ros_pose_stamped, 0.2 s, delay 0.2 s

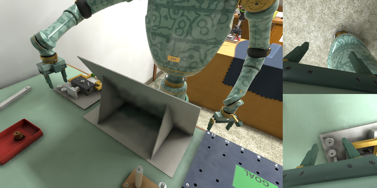R 429 -500 843, 1 0 -100, -99 15 -1, 65. L 79 334 587, 0 0 -100, 51 -86 0, 110. Base. Camera 818 139 1277, -72 -32 -61, -44 90 4
right_pose: {position: {x: 0.4288, y: -0.5002, z: 0.8426}, orientation: {x: -0.650, y: 0.760, z: -0.001, w: 0.004}}
right_gripper: {position: 0.0651}
left_pose: {position: {x: 0.0793, y: 0.3336, z: 0.5866}, orientation: {x: 0.965, y: 0.264, z: 0.001, w: 0.000}}
left_gripper: {position: 0.1100}
base: {forward: 0.0000, left: 0.0000, turn_left: 0.000}

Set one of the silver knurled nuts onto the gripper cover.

right_pose: {position: {x: 0.4290, y: -0.5005, z: 0.8269}, orientation: {x: -0.650, y: 0.760, z: -0.002, w: 0.004}}
right_gripper: {position: 0.0351}
left_pose: {position: {x: 0.0794, y: 0.3335, z: 0.5866}, orientation: {x: 0.965, y: 0.264, z: 0.002, w: 0.000}}
